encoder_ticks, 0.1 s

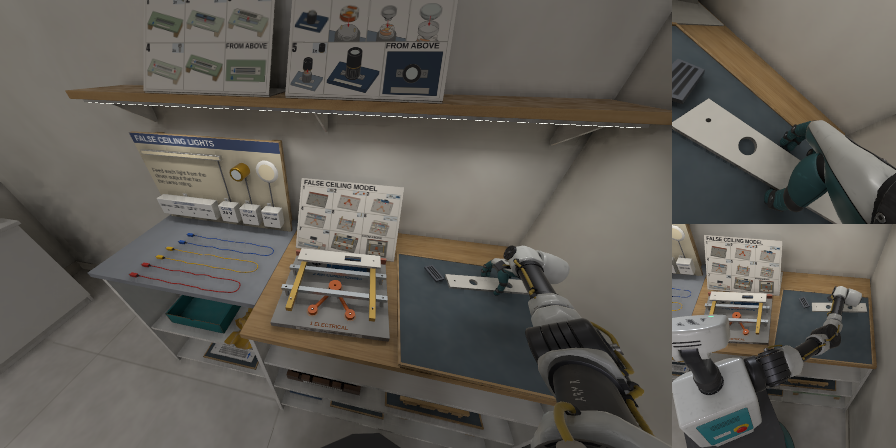R joints 29 54 40 59 -49 -20, 421 -729 824, 1 1 -100, 92 -40 0, 69, tips 15 5 124, 24 89 126, 6 89 125, -10 40 66, -21 39 60. Torso joints 353. Base. Camera 92 -33 1469, 77 -25 -59, -30 -95 1
2379,2666,2508,2724,1493,1820,69,15,5,124,24,89,126,6,89,125,-10,40,66,-21,39,60,353,0,0,2048

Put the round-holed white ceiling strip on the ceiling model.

2375,2667,2511,2724,1494,1823,69,15,5,124,24,89,126,6,89,126,-10,40,67,-21,39,59,353,0,0,2048
